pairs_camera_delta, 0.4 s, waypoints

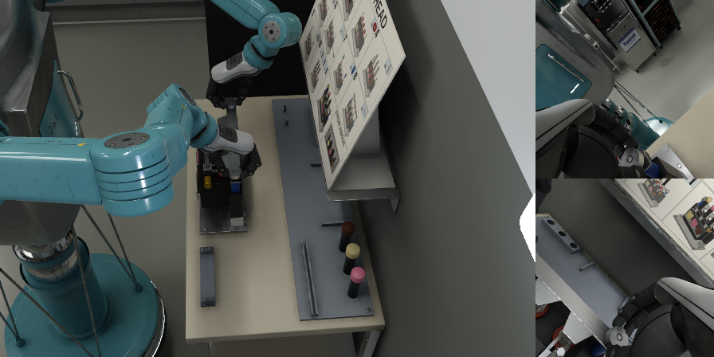R -66 -16 1175, -3 64 77, 99 -10 12, 19, tips 14 30 124, 24 63 125, 7 63 125. L -83 -172 1305, -1 64 77, 100 -5 6, 18, tips 17 -29 124, 25 -62 126, 6 -63 125. Base. Camera 1075, 2 -64 -77

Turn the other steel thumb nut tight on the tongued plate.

R: position x=+0 y=-1 z=+0 rotation rx=-1.3 ry=+27.9 rz=+33.0 grip=-15 thumb thumb_x=+5 thumb_y=+22 thumb_z=-8 index index_x=-2 index_y=-10 index_z=-3 middle middle_x=-1 middle_y=-10 middle_z=-4 | L: position x=+0 y=-1 z=-1 rotation rx=-0.1 ry=+27.0 rz=+32.8 grip=-15 thumb thumb_x=+2 thumb_y=-22 thumb_z=-8 index index_x=-3 index_y=+13 index_z=-4 middle middle_x=+0 middle_y=+8 middle_z=-3 | base forward=+0 left=+0 turn_left=+0.0
